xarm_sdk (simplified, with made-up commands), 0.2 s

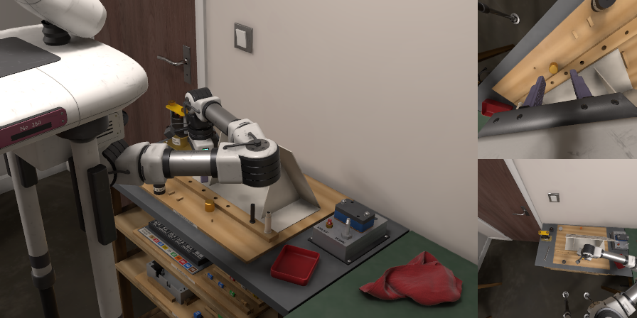R 577 37 130, 0 -1 -100, 49 87 -1, 49. Base. Camera -409 -1055 1018, 63 60 -50, 69 -72 0
arm.set_servo_cartesian([576.8, 37.4, 129.9, -179.6, 0.1, 150.5])
arm.set_gripper_position(377)
base.move(0.0, 0.0, 0.0)

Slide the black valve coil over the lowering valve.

arm.set_servo_cartesian([565.6, 89.7, 133.9, -180.0, -0.3, 152.1])
